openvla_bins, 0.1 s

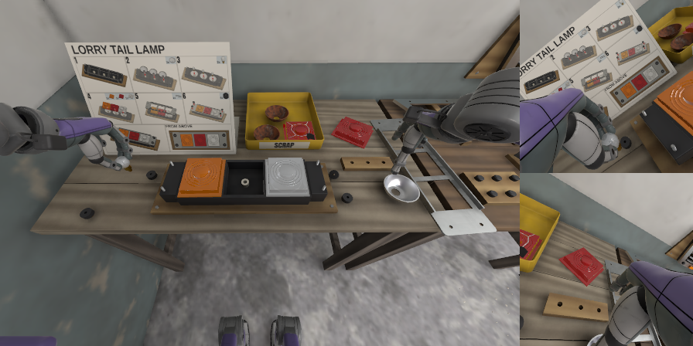R 330 -53 449, 0 58 82, 39 -75 53, 71, tips 15 -12 123, 15 104 124, 6 44 74, -10 40 66. L -311 -28 410, 0 58 81, -4 81 -58, 15, tips 16 -33 124, 25 -62 125, 7 -63 125, -10 -43 56. Base. Head 0 54. Camera 434, 0 -58 -81

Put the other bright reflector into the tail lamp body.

138 140 126 128 130 131 188 128 128 128 128 128 128 128 128 128 128 128 128 128 128 128 128 128 128 1 128 128 128 128 128 128 128 128 128 128 128 128 128 128 128 128 128
